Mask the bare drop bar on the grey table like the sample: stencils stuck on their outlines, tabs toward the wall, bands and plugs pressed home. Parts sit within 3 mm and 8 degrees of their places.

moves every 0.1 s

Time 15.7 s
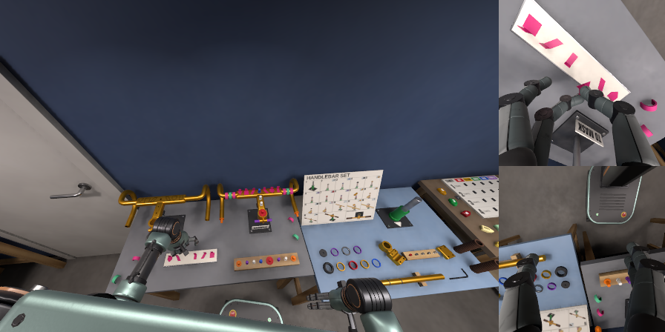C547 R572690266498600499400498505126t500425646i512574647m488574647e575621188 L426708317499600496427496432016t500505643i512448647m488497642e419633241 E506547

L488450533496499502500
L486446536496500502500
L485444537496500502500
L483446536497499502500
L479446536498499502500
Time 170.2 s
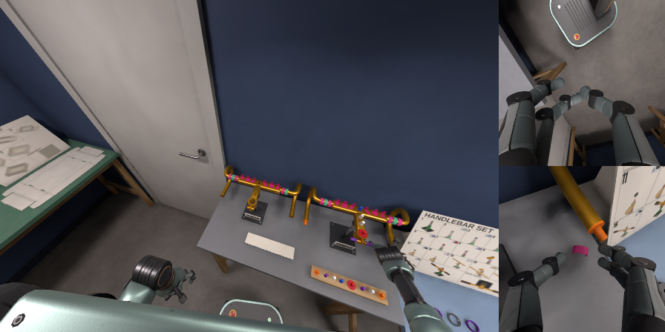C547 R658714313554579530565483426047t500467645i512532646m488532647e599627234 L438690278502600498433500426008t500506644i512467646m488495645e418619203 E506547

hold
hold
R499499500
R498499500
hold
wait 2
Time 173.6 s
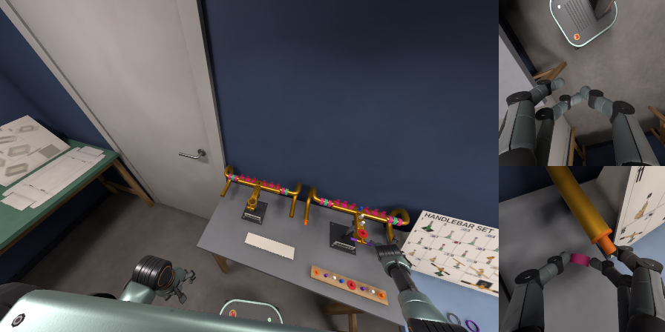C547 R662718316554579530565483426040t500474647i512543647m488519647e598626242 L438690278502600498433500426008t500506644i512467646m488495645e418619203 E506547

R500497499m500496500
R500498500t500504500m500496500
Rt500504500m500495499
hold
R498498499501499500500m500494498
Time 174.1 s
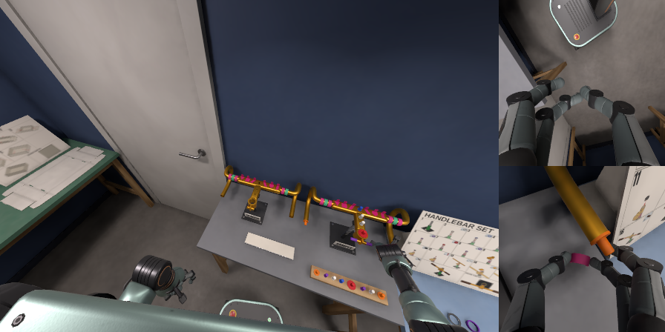C547 R662717316554579530565483426038t500475647i512543647m488519647e599626242 L438690278502600498433500426008t500506644i512467646m488495645e418619203 E506547

R491496496503497501500m500495498
R480493491506495502500
R466487486510491503500
R454482483514487505500
R445478482515483506500
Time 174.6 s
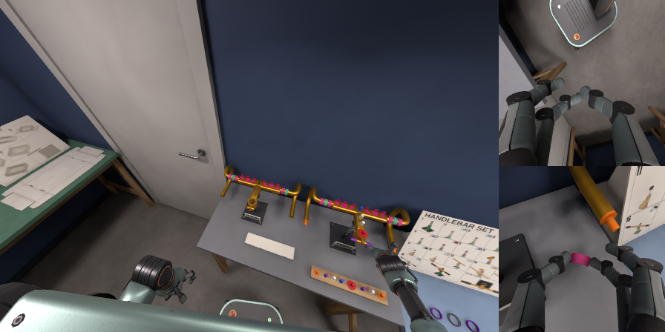C547 R650713312546576546574495433038t500475648i512543647m488518647e599626222 L438690278502600498433500426008t500506644i512467646m488495645e418619203 E506547

R441476485515481506500
R439477490512481504500
R438479495510480502500
R438481501507481500500
R437482505505482497500
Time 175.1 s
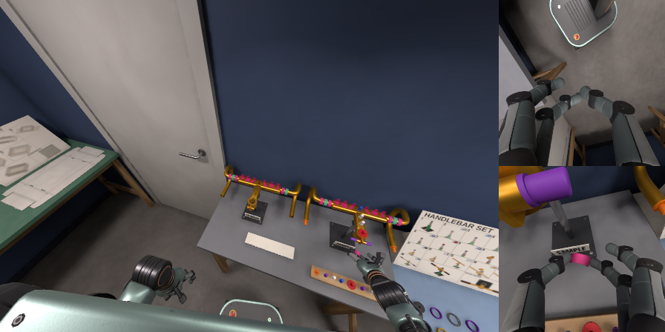C547 R618702309521567571592511462038t500475648i512543647m488518647e596620201 L438690278502600498433500426008t500506644i512467646m488495645e418619203 E506547

R438483509503483494500
R439483512502483493500
R441480518501481491500
R445477525500478490500
R452474533498474489500
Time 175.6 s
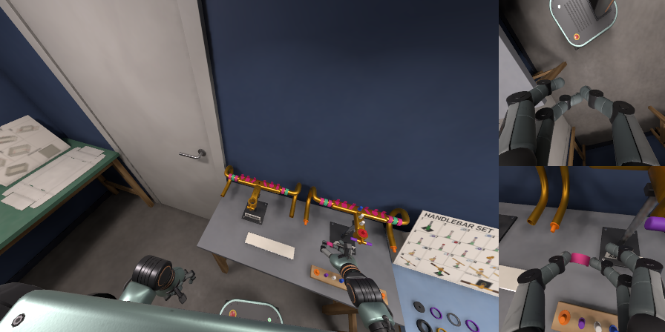C547 R588692317506563578600498494038t500475648i512543647m488518647e579626198 L438690278502600498433500426008t500506644i512467646m488495645e419619203 E506547

R460471538497470489500
R466469544496465490500
R470469547496463491500
R472468551496460491500
R474469552496459491500
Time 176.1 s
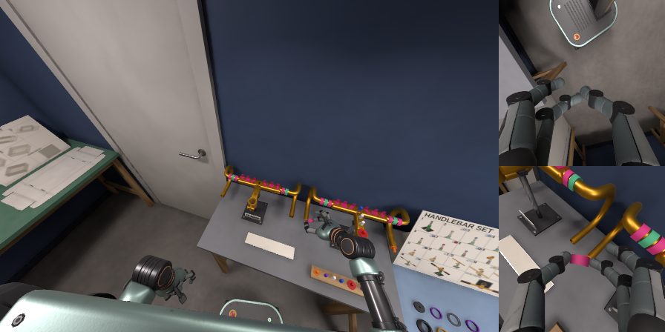C547 R568677339474569567584482551038t500475648i512543647m488518647e579633220 L438690278502600498433500426008t500506644i512467646m488495645e418619203 E506547

R476472553496459492500
R476476552496460493500
R478484548496463495500
R480490543496467496500
R485496534497474497500
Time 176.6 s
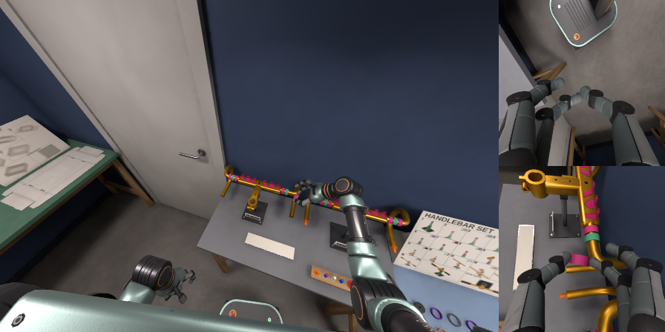C547 R556667363446577534532481593038t500475648i512543647m488518647e576628265 L438690278502600498433500426008t500506644i512467646m488495645e418619202 E506547

R489499524497482498500
R493502514498489499500
R496501508499493499500
R498500503
R499499500500499500500
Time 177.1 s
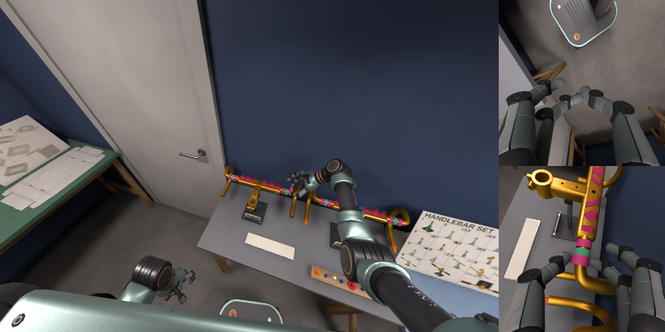C547 R552668371442579520511484598038t500475648i512543647m488518647e573619281 L438690277502600498433500426008t500506644i512467646m488495645e418619202 E506547

hold
hold
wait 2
R501500499
R502500499
hold
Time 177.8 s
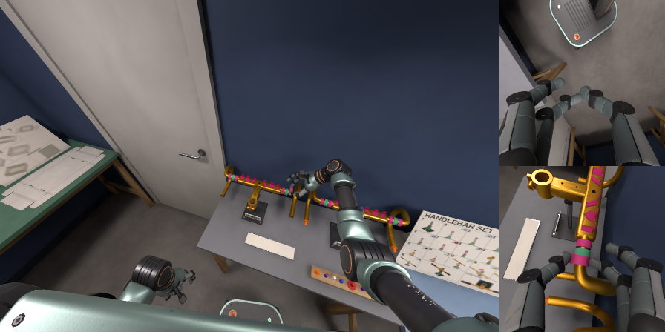C547 R552668371441579520511484598038t500475648i512543647m488518647e574619281 L438690278502600498433500426008t500506644i512467646m488495645e418619202 E506547

hold
R500499499501500499500
R499500499504500497500
R499502499507500495500
R499503499508500495500
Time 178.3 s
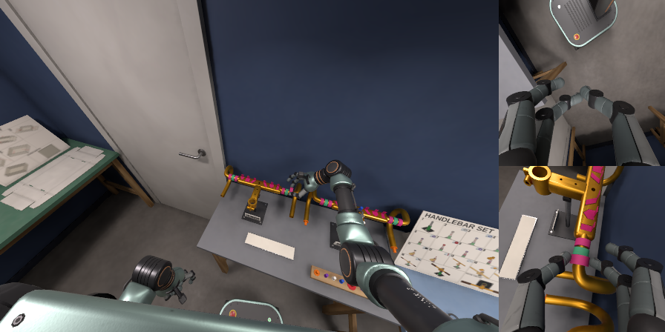C547 R552669371445580524510478597038t500475648i512543647m488518647e573621279 L438690277502600498433500426008t500506644i512467646m488495645e418619202 E506547

R499504499506499496500
R499505499503499498500
R500506499501500499500
R501506499
R500506499
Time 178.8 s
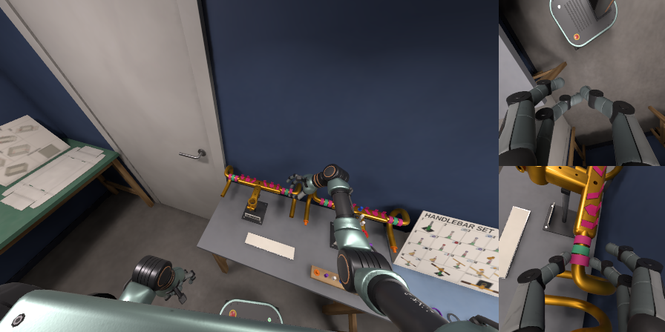C547 R552672372448580528509473596038t500475648i512543647m488518647e571623276 L438690278502600498433500426008t500506644i512467646m488495645e418619202 E506547

R500507499
R500507499
R500505499
R500503499
hold
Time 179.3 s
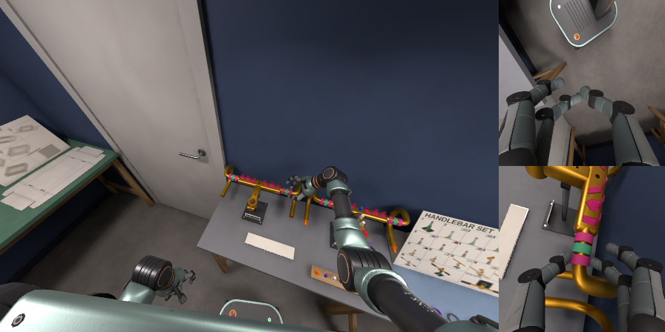C547 R552675372447580528509473596038t500476647i512543647m488519647e571622277 L438690278502600498433500426008t500506644i512467646m488495645e418619202 E506547

hold
hold
Rt500492500i500492500m500506500
Ri500490499m500505499
R500500498t500493499
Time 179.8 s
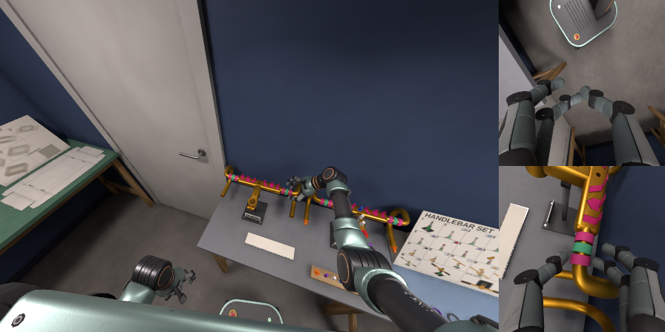C547 R552675372448580528509473596042t500470647i512535647m488523646e571622277 L438690278502600498433500426008t500506644i512467646m488495645e418619202 E506547

Rt500493499m500506500
Rm500507500
Rt500498499m500507500
Rm500506500
Rt500501499
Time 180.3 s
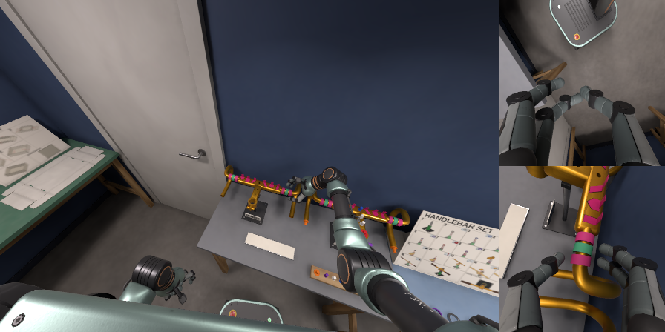C547 R552675372448580528509473596050t500465646i512533646m488531646e571623277 L438690278502600498433500426008t500506644i512467646m488495645e418619202 E506547

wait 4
R499498499
Rt500501500
hold
hold
R500494499
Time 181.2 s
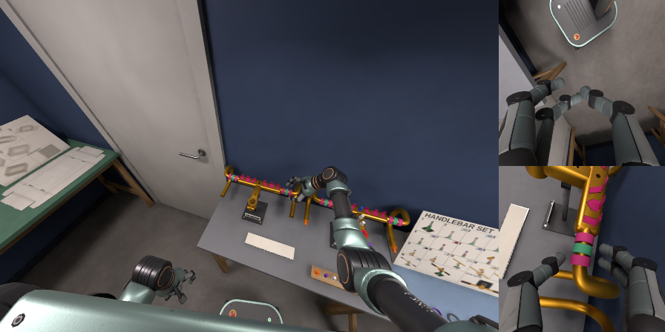C547 R552675372448580528509473596049t500466645i512533646m488532646e571623277 L438690278502600498433500426008t500506644i512467646m488495645e418619202 E506547

R500488499500499499500
R500485499499491491500
R498486499498482482500
R496490499497475475500
R496493499497472472500
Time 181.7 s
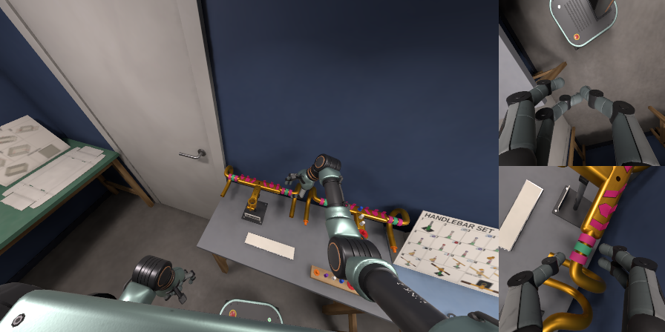C547 R552670371465593513476477595049t500466645i512533646m488532646e566619283 L438690278502600498433500426008t500506644i512467646m488495645e418619202 E506547

R497496499497476475500
R498497498498484483500
R500498497499492491500
R501499498
hold
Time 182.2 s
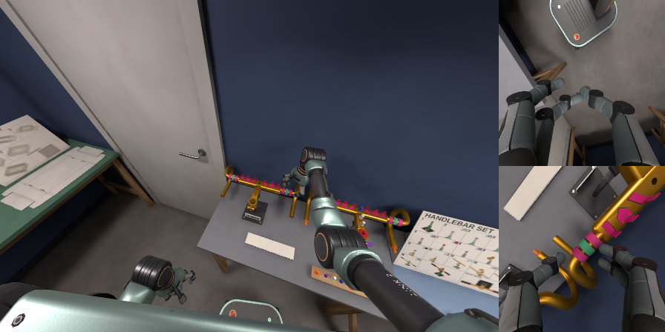C547 R552669371484598506454487588049t500466645i512533646m488533646e558615288 L438690278502600498433500426008t500506644i512467646m488495645e419619202 E506547

R501499499500500500500
R500499499t500509500m500494500
Rt500506501m500496501
Rt500506501m500496501
Rt500506501m500495501
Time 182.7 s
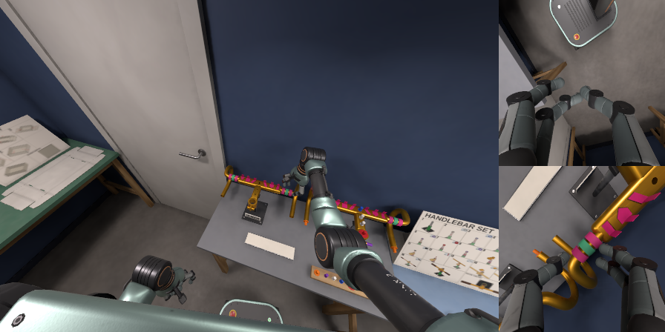C547 R552669371484599506454487588040t500473646i512533646m488528647e558615288 L438690277502600498433500426008t500506644i512467646m488495645e419619202 E506547

Rt500508500m500494500
Rt500508500m500494500
Rt500509499m500494500
Rt500509499m500494500
Rt500509498m500493499
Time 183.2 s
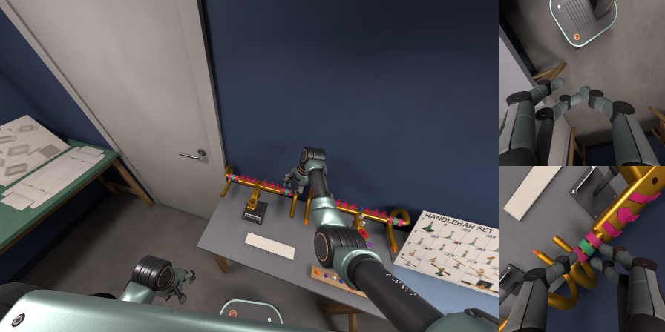C547 R552669371484598506454487588022t500487646i512533646m488519647e558615288 L438690277502600498433500426008t500506644i512467646m488495645e418619202 E506547

Rt500509498m500493499
Rm500493499
Rt500504499m500493499
Rm500493499
Rm500492498
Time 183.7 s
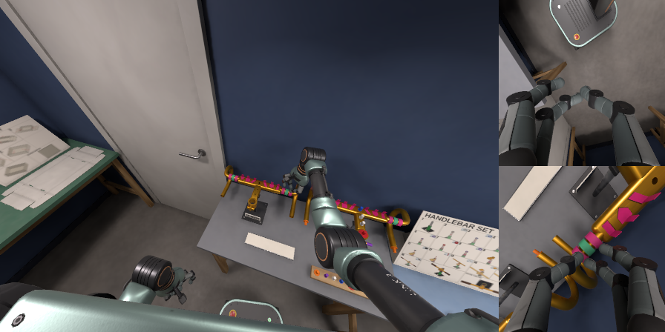C547 R552669371484598506454487588009t500494644i512533646m488509646e558615288 L438690277502600498433500426008t500506644i512467646m488495645e418619202 E506547

R501501499
R501503500
R500505500
R500506500
R500509499
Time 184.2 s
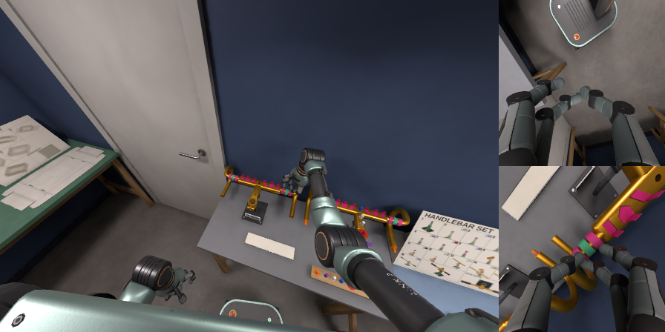C547 R552671372484598506454487588007t500495643i512533646m488505645e558614289 L438690278502600498433500426008t500506644i512467646m488495645e419619203 E506547

R499514499
R499519499t500499501
R499523500t500498503m500497499
R498523500t500498504
Rt500497505m500495499
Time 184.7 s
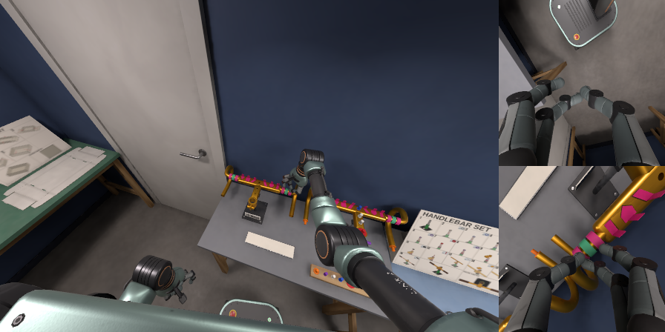C547 R552672374485599508454486588006t500496643i512533646m488506645e559614292 L439691279502600499433500426008t500506644i512467646m488495645e419619206 E506547

Rt500495506m500493499
Rt500493506m500491498
R498521501
R499507500499500501500
R502491496500498500500t500498500m500500499
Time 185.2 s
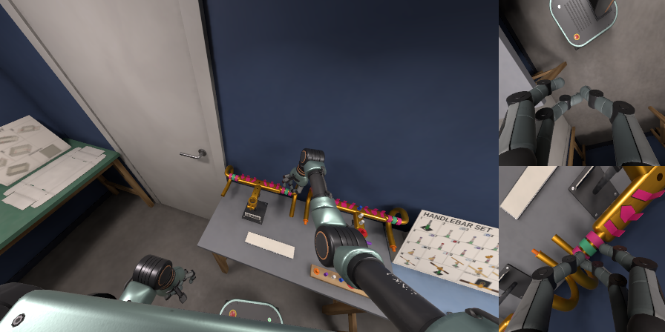C547 R552670372485599508454486588006t500495645i512533646m488503645e558614290 L439690279502600498433500426008t500506644i512467646m488495645e419619204 E506547

R509481481501491500500t500496498
R519477464502482500500
R526489449502476500500t500500499
R529502444502473500500t500501500
R530514444501473499500
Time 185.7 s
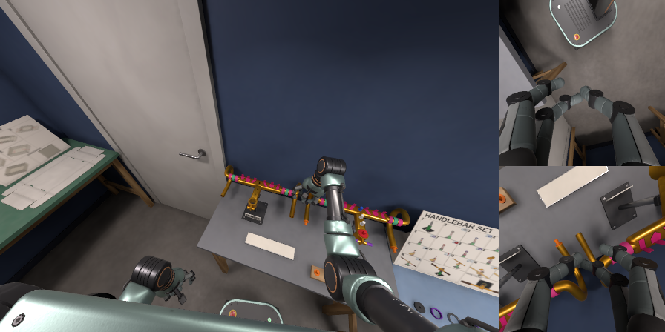C547 R563666351483598505426484565008t500493643i512533646m488504644e563626274 L438690278502600498433500426008t500506644i512467646m488495645e418619203 E506547

R530519448501473499500
R529521451501473499500
R529521449501473499500
R528520448502474499500
R527521447502475498500
